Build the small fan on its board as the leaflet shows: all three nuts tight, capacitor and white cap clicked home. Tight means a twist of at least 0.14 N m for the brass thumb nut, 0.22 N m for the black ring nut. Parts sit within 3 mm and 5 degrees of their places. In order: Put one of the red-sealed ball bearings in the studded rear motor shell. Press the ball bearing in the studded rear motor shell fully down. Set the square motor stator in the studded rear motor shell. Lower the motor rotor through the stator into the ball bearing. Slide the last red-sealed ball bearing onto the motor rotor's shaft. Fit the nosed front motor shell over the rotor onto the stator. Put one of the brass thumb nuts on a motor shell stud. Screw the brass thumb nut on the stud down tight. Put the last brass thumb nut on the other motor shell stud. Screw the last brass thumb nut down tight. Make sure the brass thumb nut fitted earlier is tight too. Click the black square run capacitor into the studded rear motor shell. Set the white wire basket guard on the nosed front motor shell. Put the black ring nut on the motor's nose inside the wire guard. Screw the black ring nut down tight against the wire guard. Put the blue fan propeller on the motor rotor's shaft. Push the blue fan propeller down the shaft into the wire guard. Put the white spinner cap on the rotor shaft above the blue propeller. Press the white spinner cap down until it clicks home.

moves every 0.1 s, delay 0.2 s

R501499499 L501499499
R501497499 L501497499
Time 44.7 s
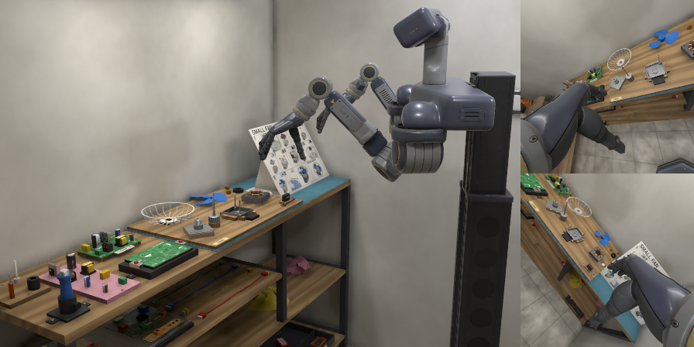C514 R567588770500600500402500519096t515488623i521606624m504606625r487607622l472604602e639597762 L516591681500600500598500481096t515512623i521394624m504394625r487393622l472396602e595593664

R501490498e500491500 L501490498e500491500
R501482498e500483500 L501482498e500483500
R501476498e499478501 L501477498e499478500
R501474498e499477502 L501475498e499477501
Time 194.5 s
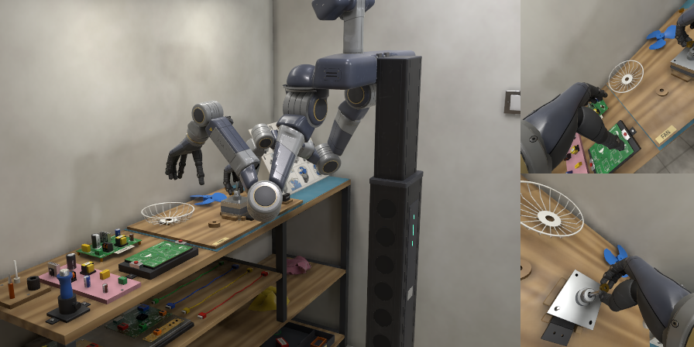C514 R475638750501600500424500565011t515534623i524560625m505559624r490541557l478541552e559615775 L445605675500600500571500430096t515509624i521398625m504398625r488397622l473400605e502607617

R501499501500506500500
Rt501515495i499491497m500494497r499501499
R502499501t501514495i499492497m500495497
R501499500500499500500t500508498i499496499m500497499r500501500
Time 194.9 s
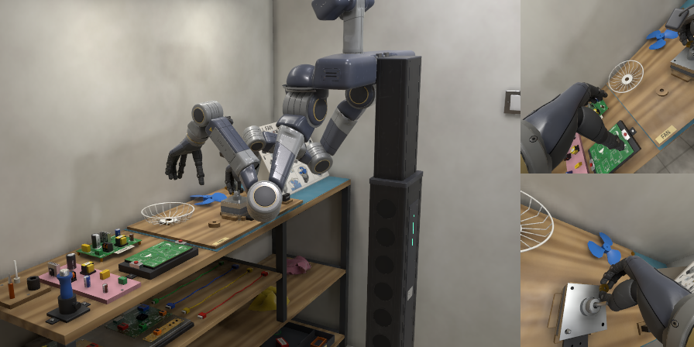C514 R475638750500600501447499585011t516534624i523560625m505559625r490542556l478542551e551613769 L445605675500600500571500430096t515509624i521398625m504398625r488397622l473400605e502607617

R501499501500497500500t500501500i499500500m500500501r501500500
R502499501500486500500t500499500i499501500m500501500e510502510
R502500500500466500500t500498500i500503500m500503500r500499500
R501500500500451500500i500503500
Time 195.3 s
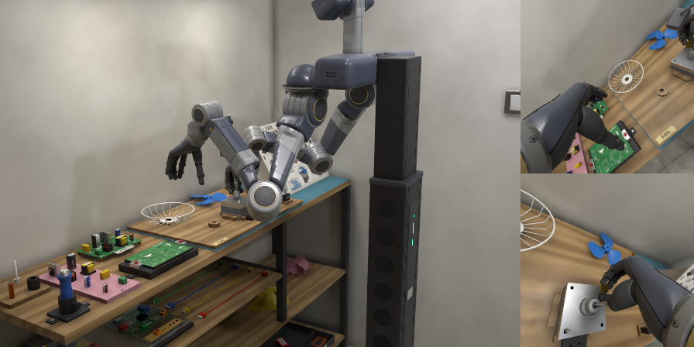C514 R475638750500600501443499582013t516532624i524561625m505560625r490543556l478542551e551613770 L445605675500600500571500430096t515509624i521398625m504398625r488397622l473400605e502607617

R502500500500446500500i500502500e534504522
R502499500500446500500
R501499500499446500500t500499500m500502500r500499502l500500502
R500499500499446500500l500500503
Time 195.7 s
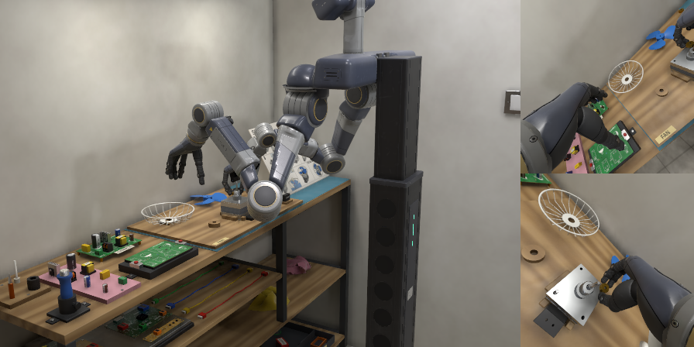C514 R475638751501600501403500523018t516531624i523564625m505563625r490542556l478542551e564616778 L445605676500600500571500430096t515509624i521398625m504398625r488397622l473400605e502607617

R501499500499446500500
R501500500499445500500t500499500m501501500r500501504l501498503
R501499500499445500500r500500504l500499502
R501497500499457500500r500499507l501498505
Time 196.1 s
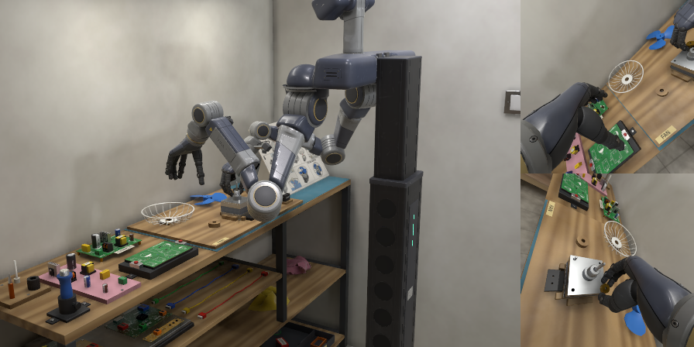C514 R475638751500600502417501444019t516530624i523564625m506564625r490541558l478542554e566610790 L445605676500600500571500430096t515509624i521398625m504398625r488397622l473400605e502607617

Rt500505499i500497499m500497499r500499504l501499503
R501499499500508500500t501513497i499494498m500494498r499500500l501499500e504501501
R502500500500533500500t500501500i500499500m500498500r500500501l500499501
R502500499500549501500t500505499i500499500m500499500r500500501l500500501
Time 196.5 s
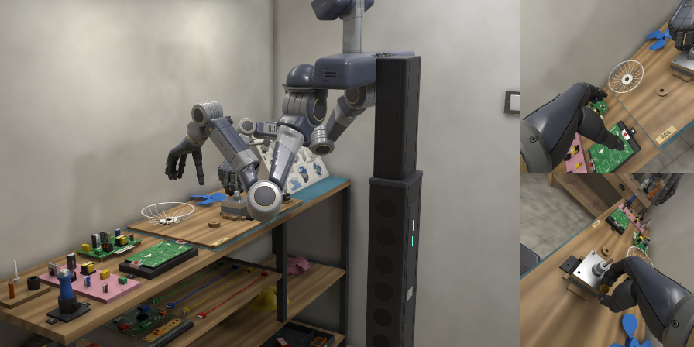C514 R475638751500600501451501413016t516532624i523563625m506563624r490540565l479540558e557601795 L445606676500600500571500430096t515509624i521398625m504398625r488397622l473400605e502607617

R501500499500554501500t501512496i499495499m499495498r500501498l500501498
R501499500500554501500t502517494i499492497m499492496r500500497l501500497
R500499500500554501500m500491496r500500497l501500497
R500499500500554500500t502516494i499491497m500490496r500500497l501501498e487511474
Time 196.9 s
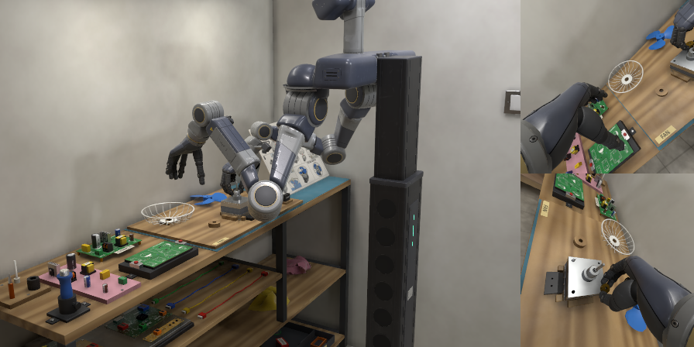C514 R475638750500600501405500467012t515535623i523561625m506563625r490541564l479540557e567609790 L445605676500600500571500430096t515509624i521398625m504398625r488397622l473400605e502607617

R500499501500555500500i499492498m500491497l500500498
R501499501501555501500r500500497l500500498
R501499501501554501500l500500498e461492478
R501499501501543500500t501509497i499495498m500495498
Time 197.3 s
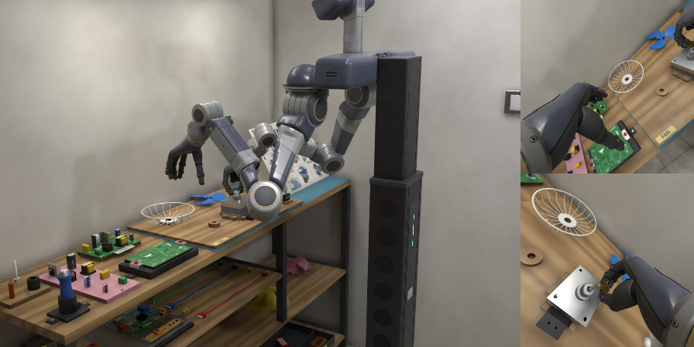C514 R475638750500600500412500548011t515535623i524561625m506561624r490540560l479540554e563615778 L445605675500600500571500430096t515509624i521398625m504398625r488397622l473400605e502607617

Rt500501500i500499500m500499500r500500501l500500501
R502499502500492500500t500499500i500501500m500501500
R502499502500467500500t500499500i500502500m500502500
R502499501500451500500e534507522
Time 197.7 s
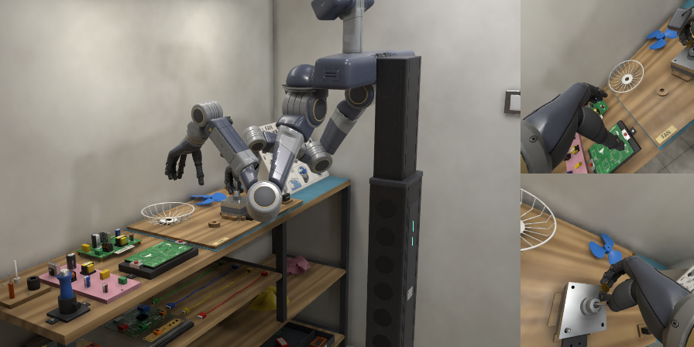C514 R475638750500600501442499582013t516533624i524561625m507562625r491540559l479540554e551613771 L445606675500600500571500430096t515509624i521398625m504398625r488397622l473400605e502607617

R502500500500446500500m500501500
R501500499499445500500
R500499498499444500500e516489528
R501499499500445500500
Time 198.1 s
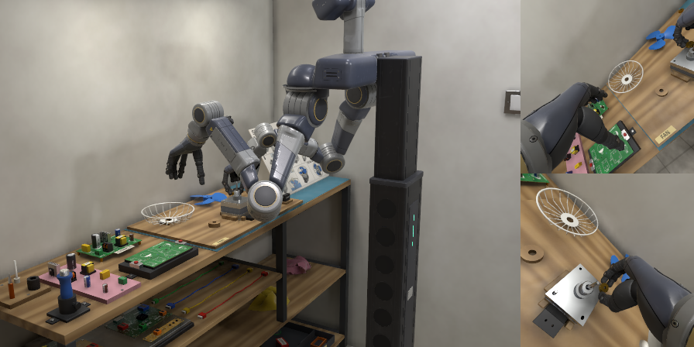C514 R475638751501600501401501514016t516532623i524563625m507563625r491540560l479540554e566615781 L445605676500600500571500430096t515509624i521398625m504398625r488397622l473400605e502607617

R501499500499445500500i500499500
R501499500499445500500
R501498501499445501500
R501497500498457501500t499498501i500502501m500501501r499500506l500499505
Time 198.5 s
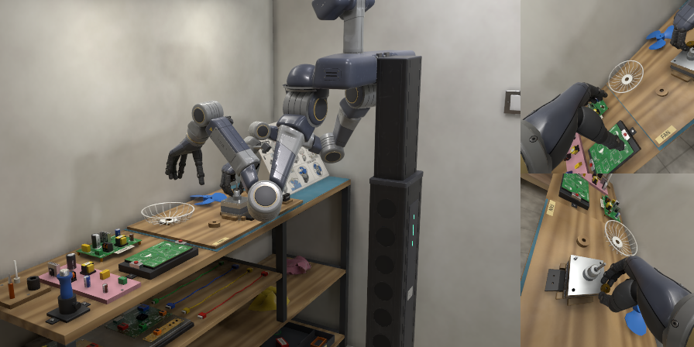C514 R475638751501600502423502436016t516532623i524562625m506564625r491540560l479540554e564605794 L445605676500600500571500430096t515509624i521398625m504398625r488397622l473400605e502607617

R500497499t500505499i499498500m500497499r499500505
R501499499499508500500t501514496i499494498m499493497r500501501l500500501
R502500500500533500500t502520493i499490497m499490496r500500497l501501497
R502500499500548501500r500500497
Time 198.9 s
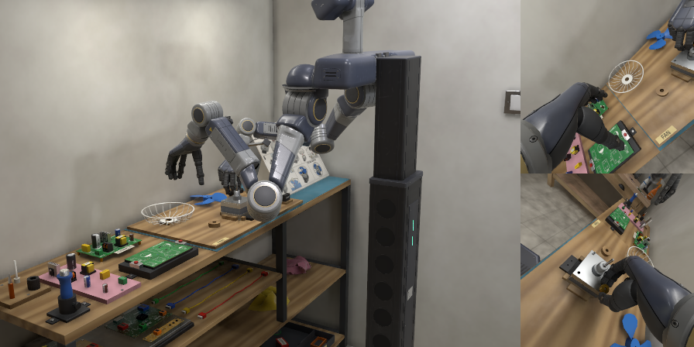C514 R475638751500600501450501413015t515532624i523562625m506562624r490540565l478539559e557600796 L445605676500600500571500430096t515509624i521398625m504398625r488397622l473400605e502607617

R501499499500552501500r500500497l501501498
R501499499500553501500t503517494i498492497m500492497r500500497l500501498
R500499499500554501500l500500498e500518475
R500499500500555501500t503517494i498491497m500491497r500501497l500500498
